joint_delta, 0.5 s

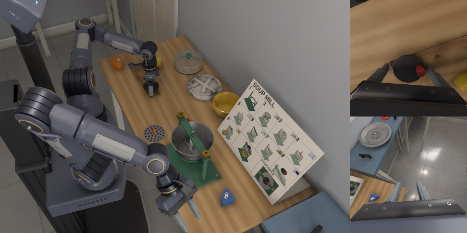R joints 45 -17 13 121 136 -38 50, 308 -490 305, 29 -50 -82, -86 -51 0, 42. L joints 77 68 78 113 89 -82 -159, 386 358 33, 0 0 -100, 23 97 0, 105. Torso joints 538. Base. Camera 152 -863 1225, 19 63 -76, 96 -28 0

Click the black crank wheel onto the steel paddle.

L498501498500500500501460 B500500500
